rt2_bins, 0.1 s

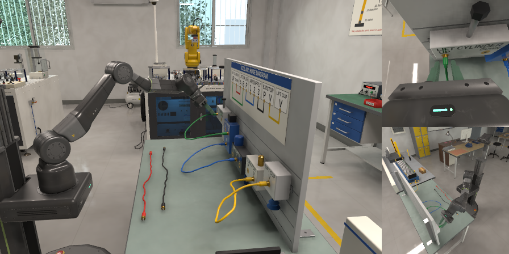R 791 369 192, 67 1 -75, 1 -100 0, 28. Base. Camera 542 -1083 570, 9 95 -31, 100 -9 0

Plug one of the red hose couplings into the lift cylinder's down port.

0 113 124 136 127 128 134 190 128 128 128
